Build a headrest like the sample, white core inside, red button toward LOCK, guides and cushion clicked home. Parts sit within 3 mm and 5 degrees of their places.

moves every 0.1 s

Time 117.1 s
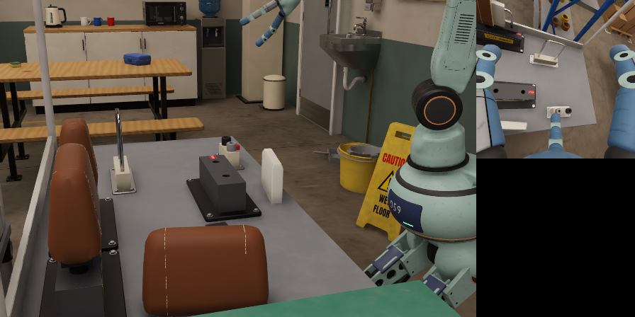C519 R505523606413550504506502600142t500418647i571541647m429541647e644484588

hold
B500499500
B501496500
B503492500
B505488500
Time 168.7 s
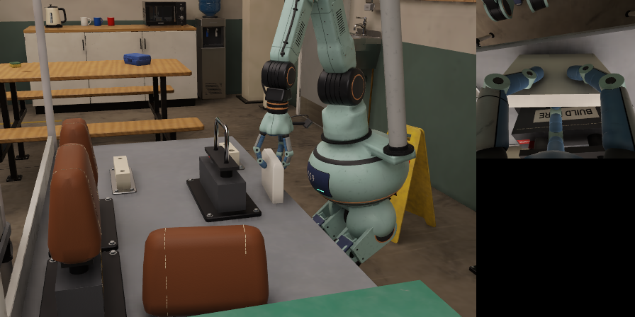C519 R527620600500600500462500407040t500473646i524512646m474516647e555489643

R500489500m506495498
R499479500t500502499i497502499
R498468500
R496459499501498500500
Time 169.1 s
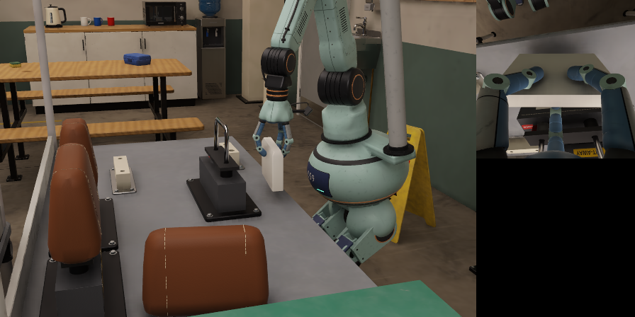C519 R526610600500600500463500407040t500473646i524513646m474515647e560487649

R493452498
R488449496500497500500
R484449495500497500500
R480451495500497500500
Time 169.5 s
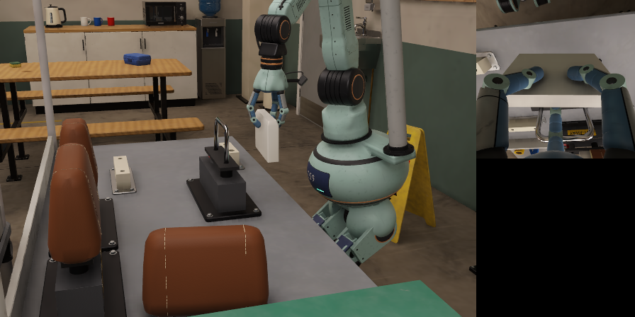C519 R521588598500600500467500406040t500473646i523513646m474515647e567484658

R476452493500497500500
R473456492501496500500
R469458491501496500500
R465462490500497500500
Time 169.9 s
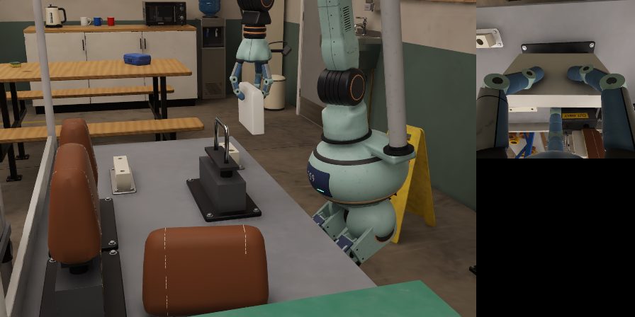C519 R508568595500600500473500404040t500473646i523513646m474515647e566485657

R463466489500497500500
R463474489
R465485490
R473497492500499501500
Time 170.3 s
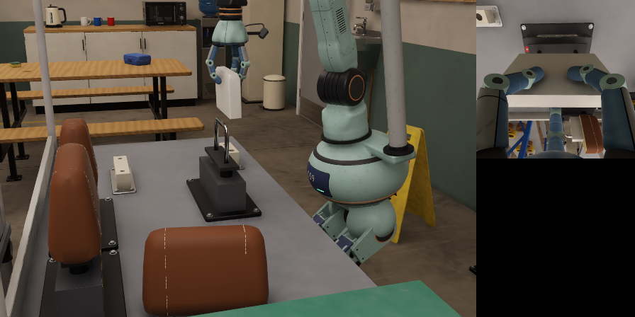C519 R493559590501600500475500403040t500473646i523513646m474515647e558487649

R484506495
R493508498
hold
hold
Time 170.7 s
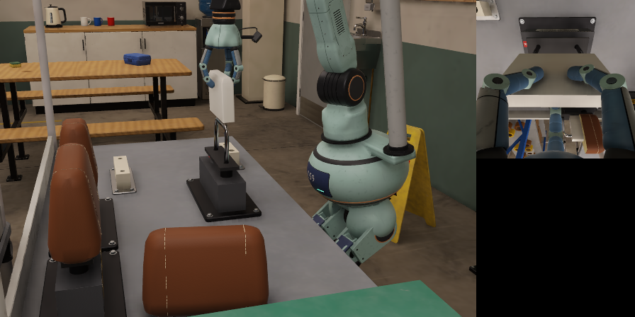C519 R490561589500600500476500403040t500473646i523513646m474515647e554489646

R500500500
hold
R500501499500499501500
R502504499499499503500
R502507499499499503500
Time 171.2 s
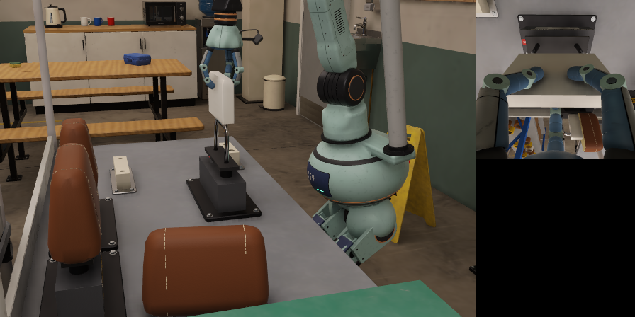C519 R491562589497600499476498403040t500473646i523513646m474515647e555488647

R502509499499499502500
R501513499
R500517499500500501500
R500519500
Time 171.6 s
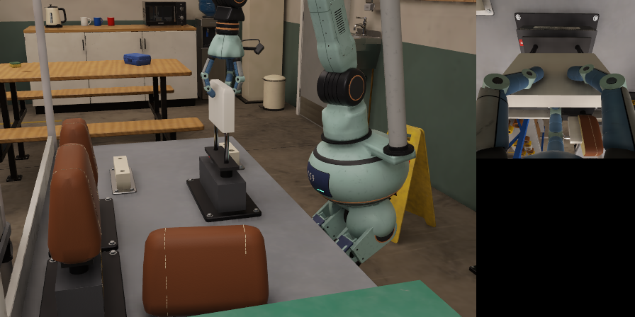C519 R491568589495600499477498403040t500473646i523513646m474515647e556488647

R500516500
R500511500
hold
R500502501
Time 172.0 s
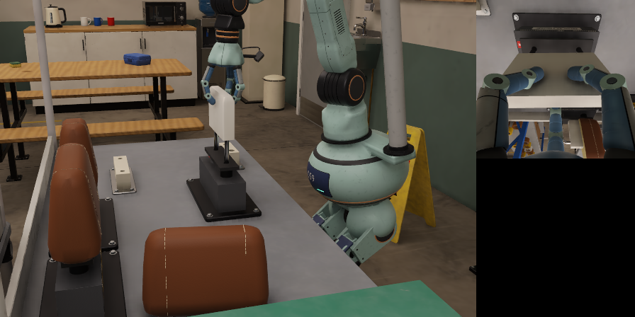C519 R491572589495600499477498403040t500473646i523513645m474515647e555488646

hold
hold
hold
R500506500t500503499i497501500m509494496
R500513499t500504499i496501500m510493496
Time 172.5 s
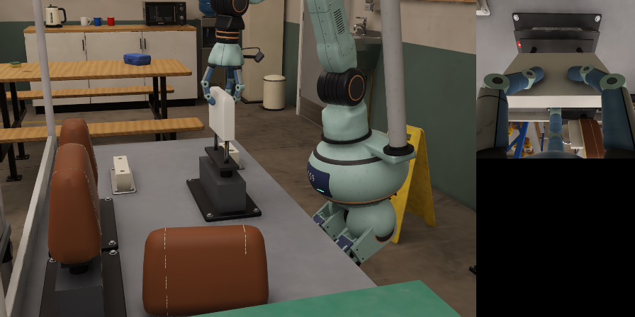C519 R491573589495600499477498403040t500473646i523513645m474515647e555488646

R499521499
R499526499500501500500
R499527500
R500523500
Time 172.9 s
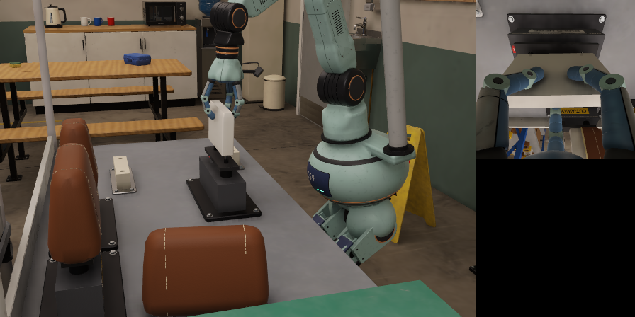C519 R491584588496600499476498403039t500474646i523513646m474515647e552490644

R500517500
R500511500
R500505500
hold
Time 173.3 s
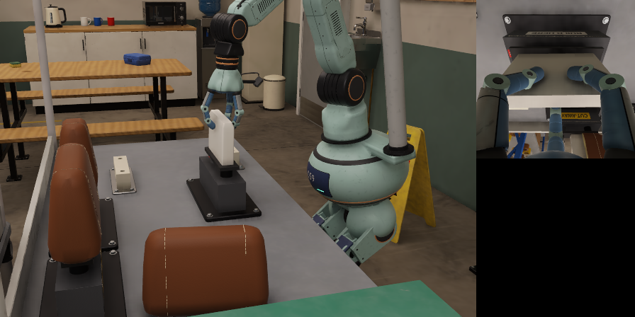C519 R491589588495600499476498403039t500474646i523513646m474515647e551491643

R500500500
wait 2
R500501500500501500500
R500502500t500502499i497501499m507495497
R500501500500501500500t500501500i499500500m502498499
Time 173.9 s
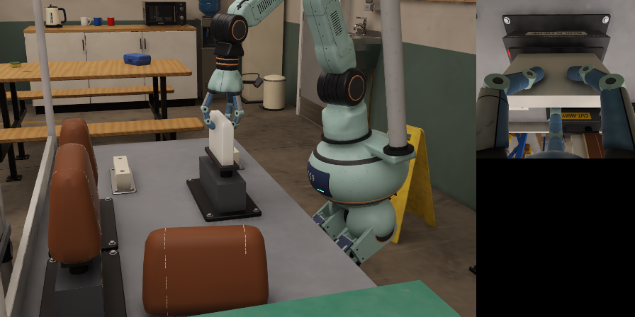C519 R491589588495600499475497403039t500474646i523513646m474515647e551491643

Rt500499500i501501500m499501500
Rt500497500i503502500m498501500
R500499500t500495500i505503500m496502500
R500493500t500486500i512508500m490506499
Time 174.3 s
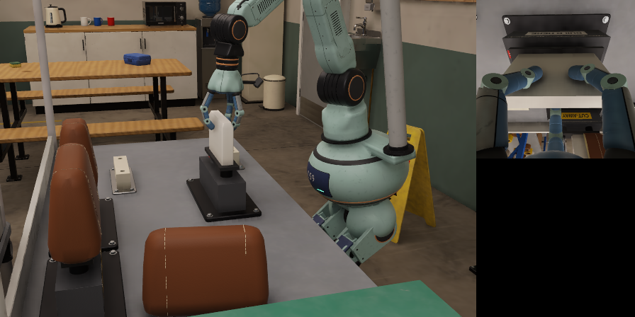C519 R491589588495600499475498403045t500471646i526514646m471517647e551491643

R500484500t500488500m493504499
R500474500
R500468500t500498500i502502500
R500472500
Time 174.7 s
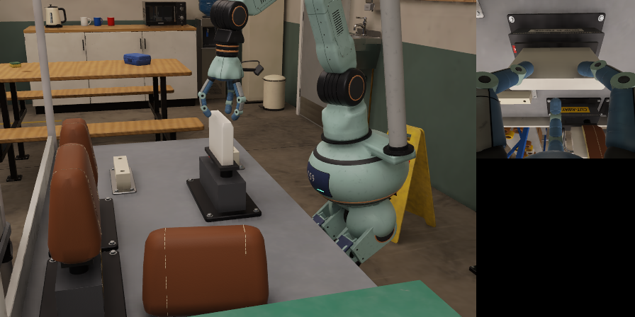C519 R491579588495600499475497403066t500459646i535521646m464521646e553489645

R500480500
R500490499
R500496499
hold
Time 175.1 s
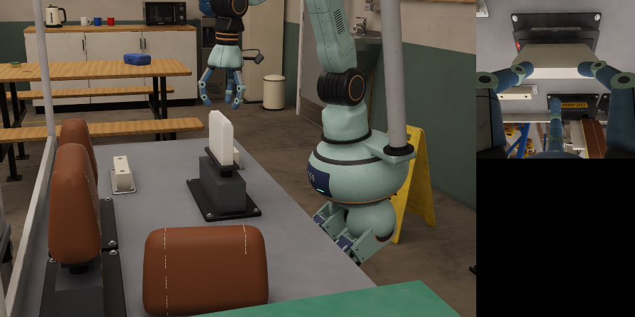C519 R491574588495600499475497403066t500459646i535521646m464521646e554489646

hold
hold
B500502500
B501505500
B502509500
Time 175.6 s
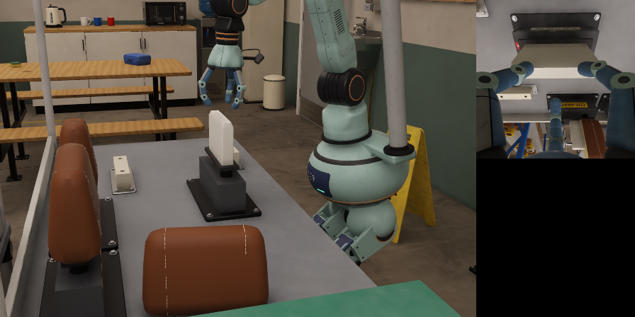C519 R491574588495600498475497403066t500459646i535521646m464521646e555489645

B503513500
B504517500
B504520500
B505524500
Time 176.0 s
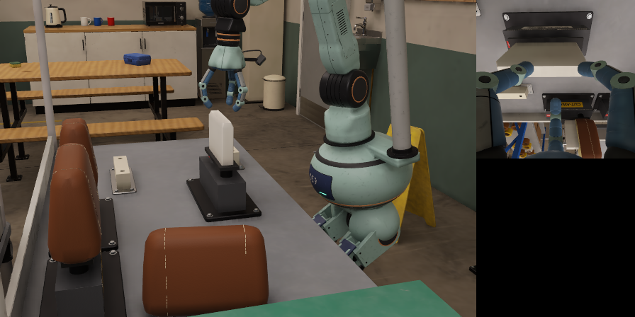C519 R492574581495600499475497403066t500459646i535521646m464521646e556489638

B505527500
B506529500
B506531500
B507533500
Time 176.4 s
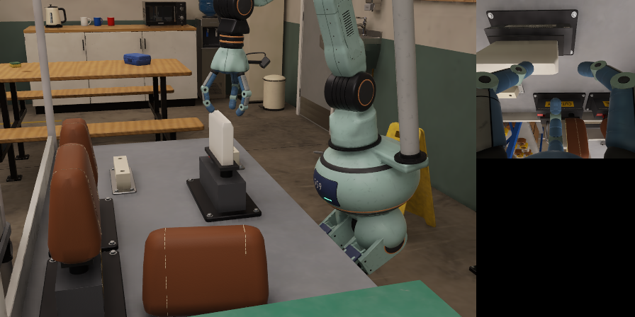C519 R494574568495600499475497403066t500459646i535521646m464521646e558489625

B507535500
B508537500
B508538500
B508538500
